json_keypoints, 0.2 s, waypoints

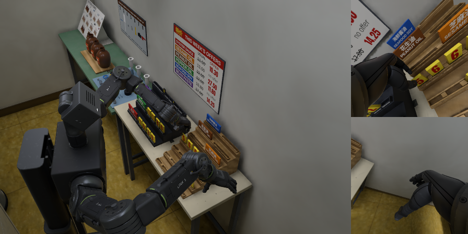R 528 -227 406, 0 0 -100, 100 0 0, 81, tips 13 -10 103, 18 89 104, 3 90 105, -11 90 102, -24 88 86. L 525 313 156, 0 0 -100, -94 -34 0, 10, tips 13 -23 104, 12 -55 105, 6 -37 62, -8 -34 55, -17 -33 50. Base. Camera 251 -849 1344, 14 73 -67, 98 -19 0
{"right": {"points": [528.0, -226.7, 525.7, 477.6, -226.7, 405.7, 578.2, -226.6, 405.6], "thumb": [12.5, -10.3, 103.3], "index": [17.7, 89.0, 104.3], "middle": [3.3, 89.6, 105.3], "ring": [-10.5, 89.9, 102.2], "little": [-23.7, 87.8, 85.8]}, "left": {"points": [525.0, 312.8, 276.1, 510.9, 307.5, 156.1, 539.1, 317.8, 156.1], "thumb": [12.5, -23.3, 104.5], "index": [12.5, -55.2, 105.5], "middle": [5.7, -36.8, 61.8], "ring": [-8.0, -33.9, 55.2], "little": [-17.5, -32.8, 50.1]}, "base": [0.0, 0.0, 0.000]}

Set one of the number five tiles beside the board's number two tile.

{"right": {"points": [527.7, -226.0, 525.9, 477.4, -226.0, 405.8, 578.0, -225.9, 405.9]}, "left": {"points": [526.4, 312.5, 257.8, 511.1, 308.2, 137.9, 539.1, 318.4, 137.7], "thumb": [12.6, -24.8, 104.5], "index": [12.4, -53.8, 105.4], "middle": [5.6, -36.8, 61.9], "little": [-18.3, -33.0, 49.2]}, "base": [0.2, -0.7, 0.000]}
